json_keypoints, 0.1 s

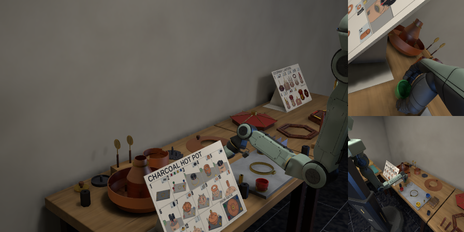R 487 -253 40, 0 0 -100, 100 3 0, 59, tips 19 17 149, 31 95 150, 8 95 150, -14 48 80. Base. Camera 535 1250 872, 9 -94 -34, -99 -10 2
{"arm": {"points": [487.2, -253.3, 160.3, 447.2, -254.1, 40.4, 526.3, -252.1, 40.1], "thumb": [19.4, 16.5, 148.6], "index": [30.9, 94.9, 150.1], "middle": [8.1, 94.7, 150.3], "ring": [-13.7, 48.2, 79.8]}, "base": [0.0, 0.0, 0.000]}

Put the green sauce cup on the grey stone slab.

{"arm": {"points": [487.3, -253.2, 159.3, 451.6, -254.3, 39.4, 522.5, -252.5, 39.3], "thumb": [19.4, 20.5, 148.6], "index": [30.9, 89.9, 150.1], "middle": [8.2, 88.7, 150.3], "ring": [-13.7, 48.1, 79.9]}, "base": [0.1, 0.0, 0.000]}
